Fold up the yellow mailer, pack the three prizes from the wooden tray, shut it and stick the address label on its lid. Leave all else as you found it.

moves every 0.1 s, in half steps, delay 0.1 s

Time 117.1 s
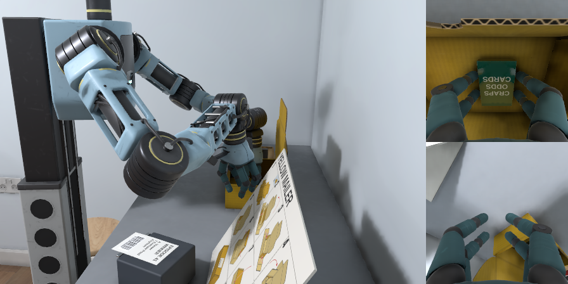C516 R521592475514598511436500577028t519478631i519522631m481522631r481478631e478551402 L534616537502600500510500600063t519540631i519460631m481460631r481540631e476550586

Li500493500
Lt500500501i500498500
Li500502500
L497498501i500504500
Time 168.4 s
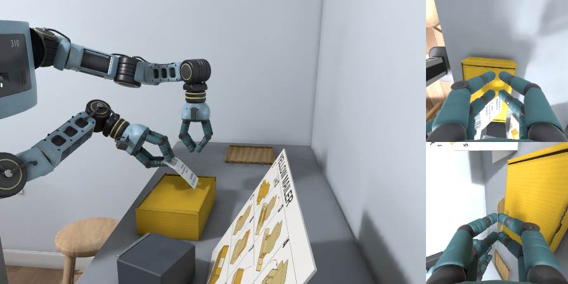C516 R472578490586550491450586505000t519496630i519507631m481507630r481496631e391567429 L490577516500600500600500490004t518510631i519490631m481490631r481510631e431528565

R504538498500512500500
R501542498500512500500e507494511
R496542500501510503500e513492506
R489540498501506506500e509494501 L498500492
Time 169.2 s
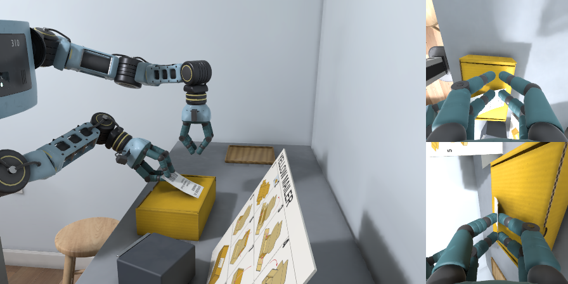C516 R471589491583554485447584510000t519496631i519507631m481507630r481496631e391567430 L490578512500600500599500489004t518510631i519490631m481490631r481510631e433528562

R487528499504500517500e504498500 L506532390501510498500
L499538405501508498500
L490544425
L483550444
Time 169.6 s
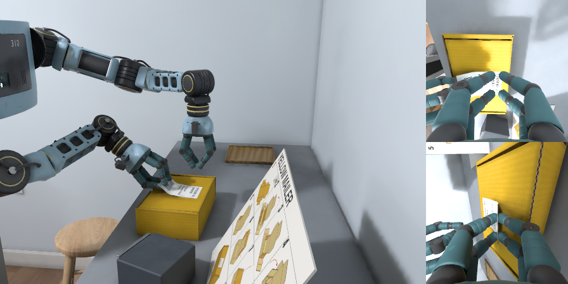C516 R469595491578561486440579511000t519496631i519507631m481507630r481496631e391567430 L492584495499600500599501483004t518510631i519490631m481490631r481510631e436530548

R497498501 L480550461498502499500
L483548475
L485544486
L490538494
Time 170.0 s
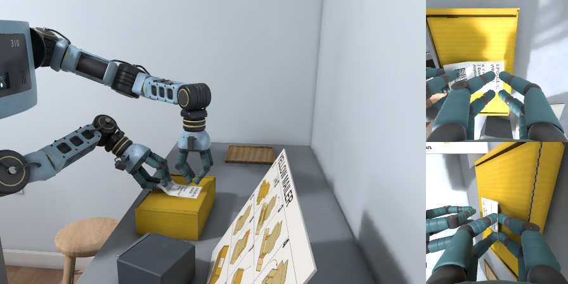C516 R469595491577562486439579511000t519496631i519507631m481507630r481496631e391567430 L490591488500600500598500482004t518510631i519490631m481490631r481510631e436533542

L491536499
Rt500511495m500482490r500517491 L493530500
L494522501
L496512500
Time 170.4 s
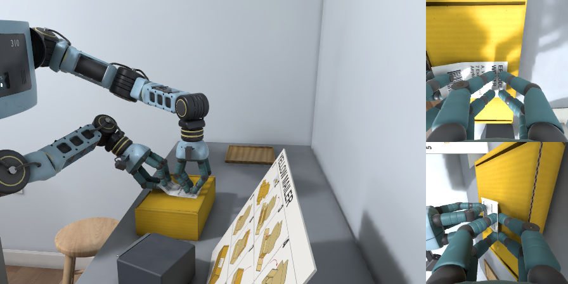C516 R469595491577562486439579511000t519496631i519507631m481507630r481496631e391567431 L489598487500600500598500482004t518510631i519490631m481490631r481510631e435535541

hold
R498500499 Li500499501
Lm500499501
hold
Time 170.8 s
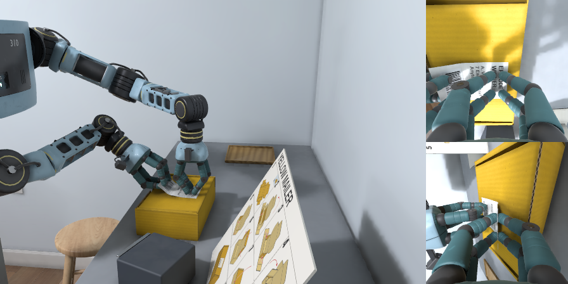C516 R469595491577562486439579511000t519495631i519507631m481507630r481495631e391567431 L489598487500600500598499482004t518510631i519490631m481490631r481510631e435536541

Rt500508496i500485492m500486493r500513493
Rt500503499i500495498m500495498r500504498
Rt500499500i500501500m500501500r500499500
Rt500497500i500503500m500503500r500497500
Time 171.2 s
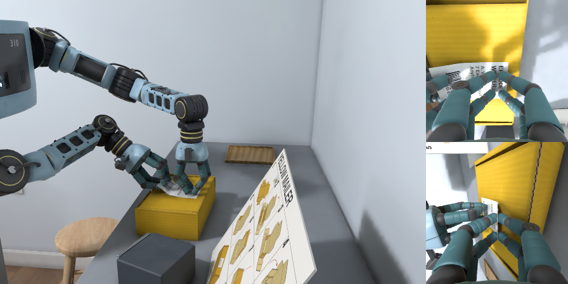C516 R469595491577562486439579511000t519495631i519507631m481507630r481495631e391567431 L489598487500600500598500482004t518510631i519490631m481490631r481510631e435536541

Rt500495500i500505500m500505500r500495500 Li500498501
Rt500484500i500516500m500516500r500484500
Rt500486500i500517499m500513500r500486500 Lr500501500
Rt500491500i500516499m500508500r500490500
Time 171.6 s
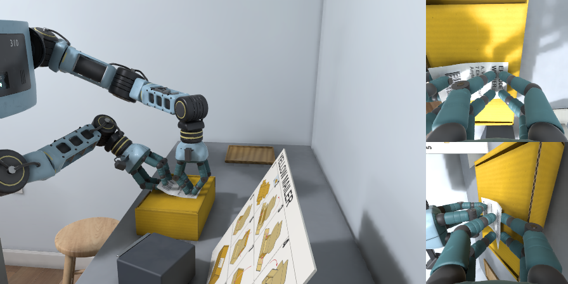C516 R468595491577562486439579511009t519488631i519513631m481513631r481489631e391567431 L489598487500600500598500482004t518511631i519490631m481490631r481510631e435536541

Ri500511499 Lr500501501
Ri500508499 Lm500499501
R493498500i500507500 Li500498501
R483498501 Lt500501501r500502501
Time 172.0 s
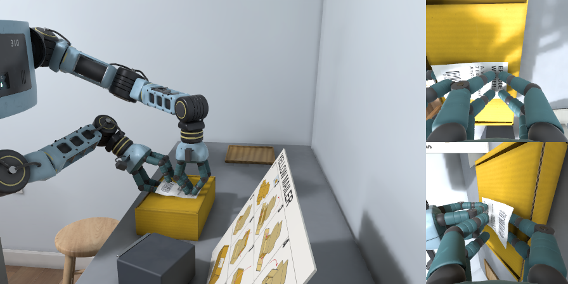C516 R469595491578562486439579511028t519479631i519524630m481521631r481479631e391567430 L489598487500600500598500482004t518510631i519490631m481490631r481510631e435536541

R472496503
R460494503i500505501 Lm500499501
R455494500i500504501 Lt500503501
R445492489i500503501 Li500500501
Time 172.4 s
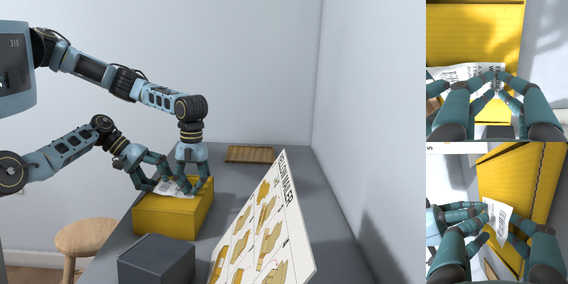C516 R466594491578561486440579511030t519479631i519526630m481521631r481479631e390567430 L488598487500600499598500482005t518509631i519488631m481489632r481510631e435536541

R443492474i500497501 L499506502i500501501r500503501
R446490440i500495501 L499494502t500503501
R451488410i500495500 L497484501
R455488384i500496500 L483480504m500500499
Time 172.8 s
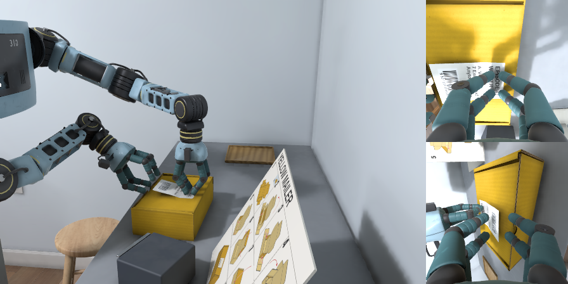C516 R458593488577562486439579511030t519479631i519526631m481521631r481479631e386570425 L488598487500600500598500482005t518510631i519489632m481489632r481511631e434536541

R455486370 L464482505t501500500i500500499r500499500
R455484362i500498500 L450490508t500499499
R456484368 L444496510e490508541
R469488403 L460506508e492506528
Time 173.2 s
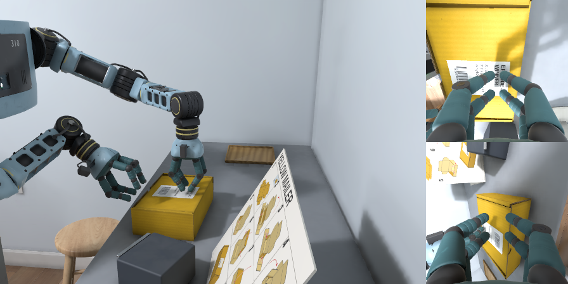C516 R451591469577562487439578511026t519479631i519522631m481521631r481479631e380571407 L484596488500600500598500482006t519512631i519489632m481489631r481511632e434536546

R481492443 L476516504e496504514
L489522502e497506501
L496522502
L497516501
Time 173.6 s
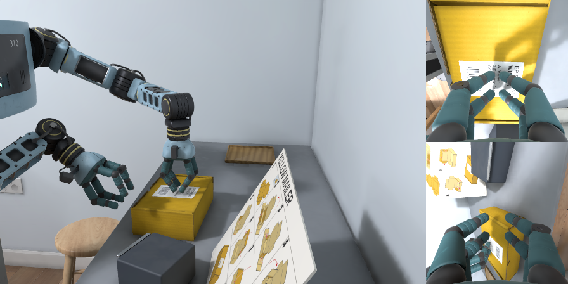C516 R447590457577562487439579511026t519479631i519521631m481521631r481479631e375569395 L480597489500600500598500482006t519511631i519489631m481489631r481511632e433537549

R498500499 L497508501
L496496500
L494484501
L479482503t500499501
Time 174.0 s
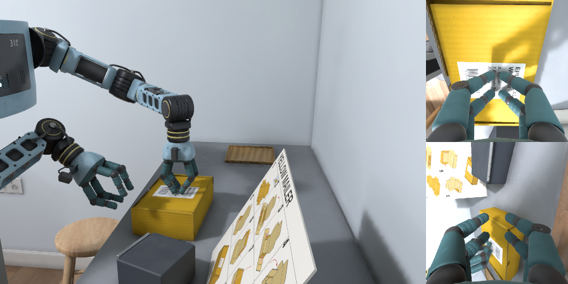C516 R447590456577562486439579511026t519479631i519521631m481521631r481479631e375569395 L480598489500600499598499482006t519511631i519489631m481489631r481511631e433537549

L464484505
L449490510
L446496511
L459506509
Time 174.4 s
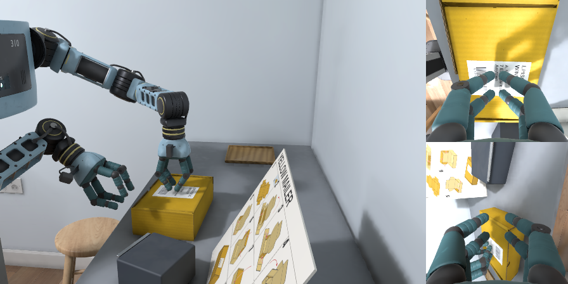C516 R447590456577562486439579511026t519479631i519521631m481521631r481479631e375569395 L474596490500600500598499482005t519510632i519489631m481489631r481511632e431538554

L476516504
L489520502
L496522500
hold
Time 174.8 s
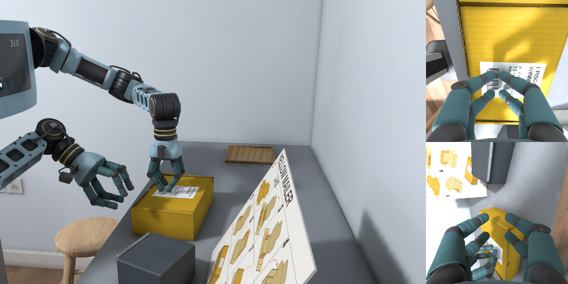C516 R447590456577562486439579511026t519479631i519521631m481521631r481479631e375569395 L471598491500600500598500482005t519510632i519489631m481489631r481511632e430539555

L496512500t500501500
hold
hold
Lt500502500
Lr500501500
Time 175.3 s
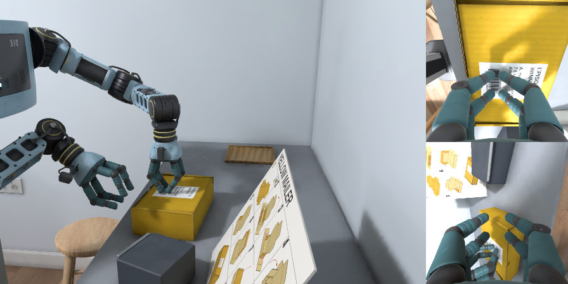C516 R447590456577562486439579511026t519479631i519521631m481521631r481479631e375569395 L471599490501600499598499482004t519510630i519489631m481489631r481511631e430539555

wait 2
R497488486 L497488501t500509501i500493500m500493500r500508500
R494476475 L497468501t500522500i500479500m500481500r500521500
R492468464 L501446510t500525500m500483500r500523500
R490464460 L503434521t500512500i500488500m500489500r500512500
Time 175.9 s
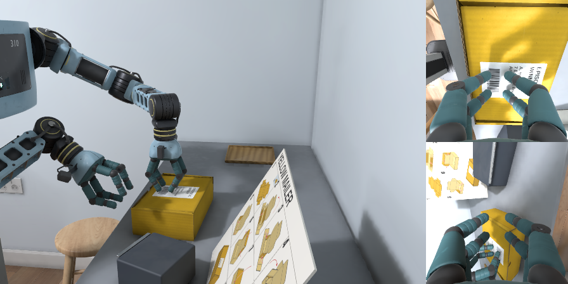C516 R447588454577562486439578511026t519479631i519521631m481521631r481479631e375569394 L471596491500600500598500482029t519524631i519479631m481479631r481522631e430539556

R489462458 L507432545t500501500i500497500r500502500
R490464460 L512434567t500495500
R495472471498500499500 L520436588
L523436602t500498500
